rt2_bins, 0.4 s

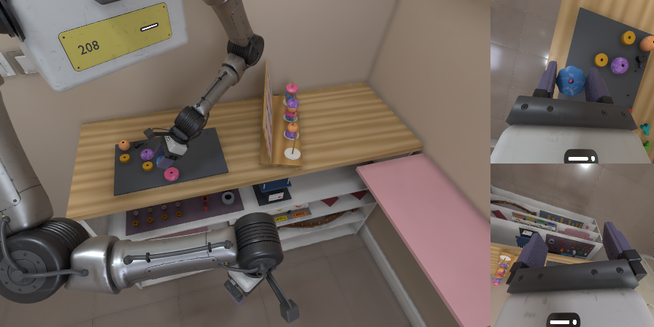R 507 -43 1081, 0 0 -100, 0 -100 0, 94. L -6 32 972, -24 -62 -75, -93 37 0, 49. Base. Camera 630 -195 1679, -46 45 -76, 69 73 1

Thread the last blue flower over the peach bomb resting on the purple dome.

0 128 128 128 128 128 128 0 152 208 157 128 129 102 134 128 128 128
